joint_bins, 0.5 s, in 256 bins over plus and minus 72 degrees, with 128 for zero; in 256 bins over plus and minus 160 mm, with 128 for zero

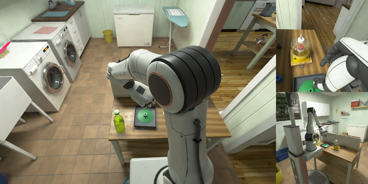R joints -29 17 111 -61 100 144, 496 68 219, 28 -21 -94, -59 -81 0, 24, tips 22 35 177, 21 99 179, 9 62 105, -14 57 94, -31 55 84. Torso joints 526. Base. Camera 20 154 827, 67 -3 -74, -4 -100 0

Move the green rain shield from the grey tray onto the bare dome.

125 150 127 138 107 150 43 128 128 128 128 128 128 128 128 128 128 128 128 128 128 128 128 128 128 128
